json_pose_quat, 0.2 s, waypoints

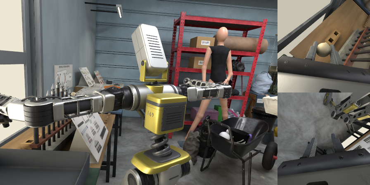R 234 -435 220, -3 32 -95, -55 78 28, 45. L 381 639 213, 73 -14 -67, -6 -99 14, 36. Base. Camera -650 554 541, 82 -55 -17, -55 -83 7
{"right": {"position": [0.234, -0.435, 0.220], "rotation": [0.031, -0.289, 0.944, 0.158], "gripper": 0.045}, "left": {"position": [0.381, 0.639, 0.213], "rotation": [0.076, 0.914, 0.002, 0.398], "gripper": 0.036}, "base": [0.000, 0.000, 0.000]}

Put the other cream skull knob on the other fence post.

{"left": {"position": [0.356, 0.619, 0.252], "rotation": [0.088, 0.907, 0.040, 0.410], "gripper": 0.026}}
